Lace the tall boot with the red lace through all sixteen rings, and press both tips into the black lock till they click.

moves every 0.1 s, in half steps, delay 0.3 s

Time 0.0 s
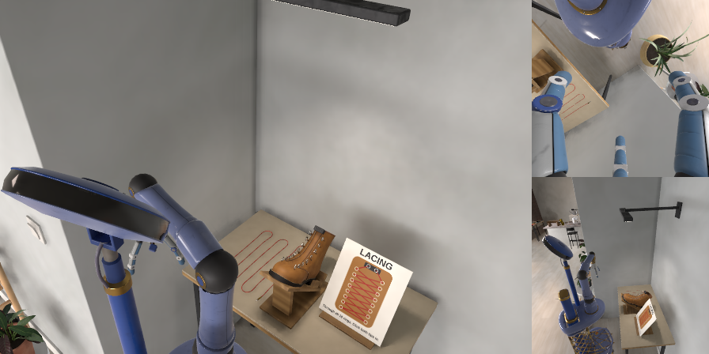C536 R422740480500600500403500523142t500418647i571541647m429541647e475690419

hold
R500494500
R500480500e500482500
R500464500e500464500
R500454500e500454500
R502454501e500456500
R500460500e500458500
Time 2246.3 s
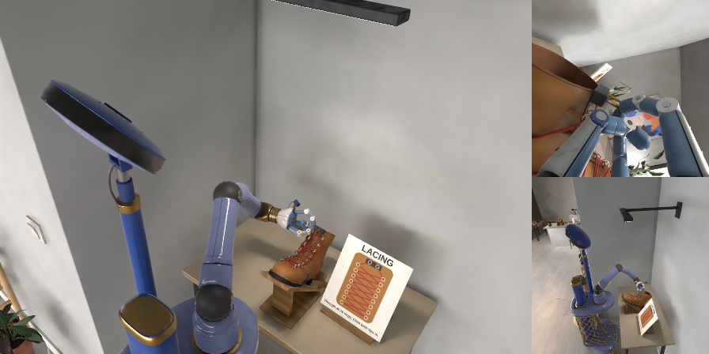C536 R551777556588493453464425445013t500527599i508503633m493503633e473724533

hold
Rt500501501
Rt500501502
hold
Rt500501502
Ri493498500m507498500
Rt500500499i491497496m509496496
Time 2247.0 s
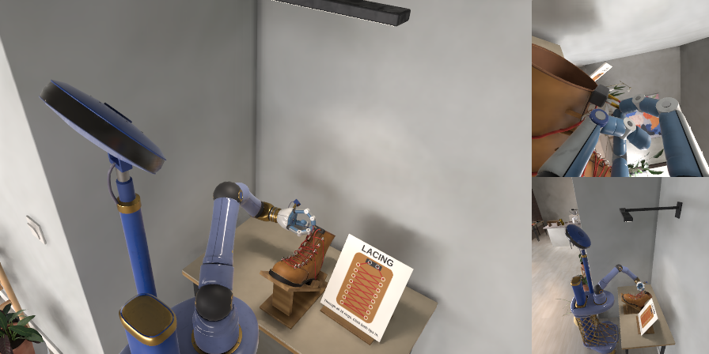C536 R551776556587493452464425445013t500528600i508503633m493503633e473725533

Rt500499498
Ri491497493m509497493
Ri491498494
hold
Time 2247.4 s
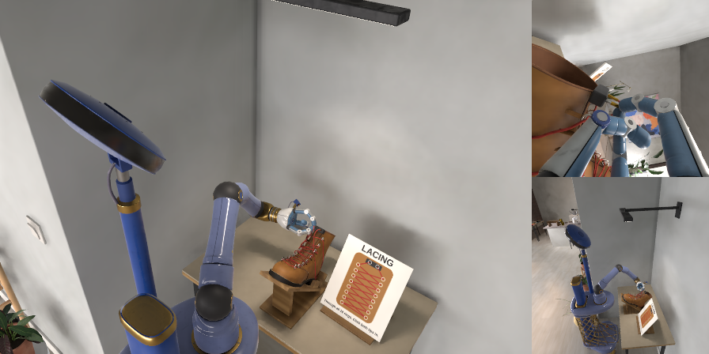C536 R551776556587493452464425445012t500528600i508501635m493501635e473725533

Rt500500501
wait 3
R502502501
R504504502
R503504503
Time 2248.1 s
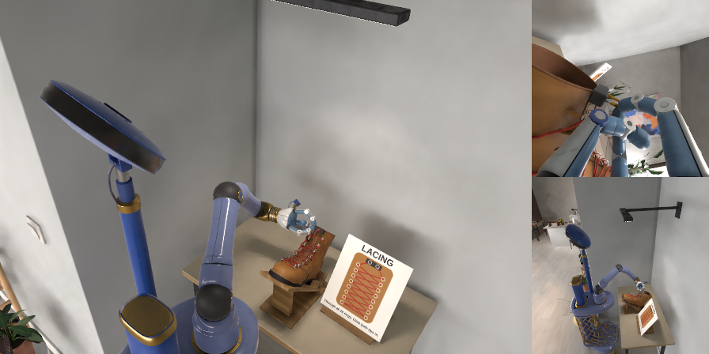C536 R551776556587493452464425445012t500527600i508501634m493501634e473724533

R503504503
hold
hold
hold
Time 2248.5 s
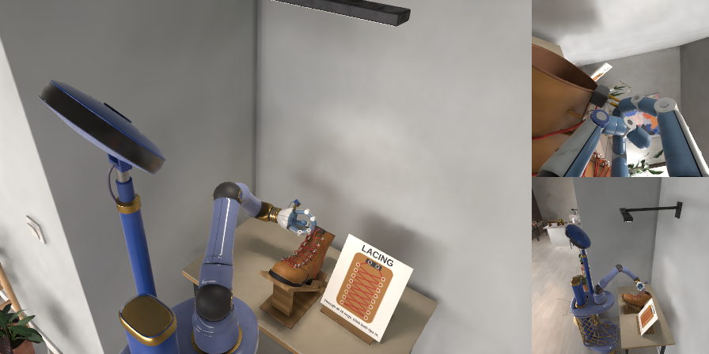C536 R551777557587493452464425445012t500528600i508502634m493502634e473725533

R503506503
R505508504
hold
hold
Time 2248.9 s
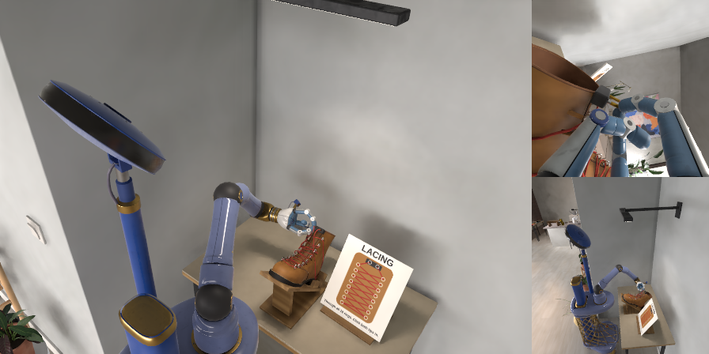C536 R551777557587493452464425445013t500528600i508502634m493502635e473726534

hold
R505506504
R506508505
R505508504
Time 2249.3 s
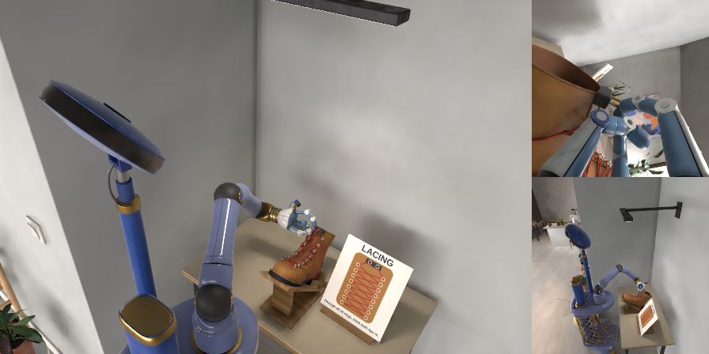C536 R552777557587493452464425445013t500527600i508503635m493503635e473726534

hold
hold
hold
R502500501
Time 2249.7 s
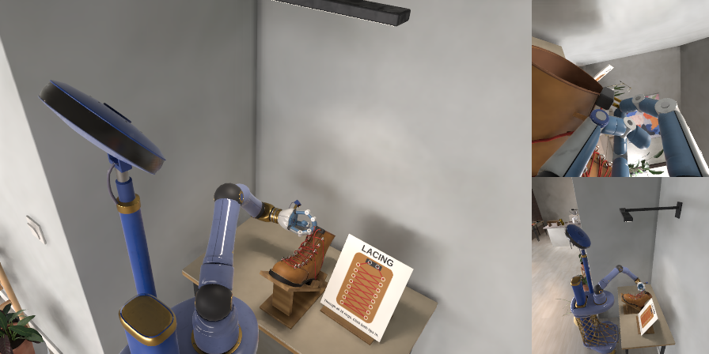C536 R552778557587493452464425445013t500528600i508503635m493504635e473727534

R501498498
R501498498
R499498497
R499496497
R499496497
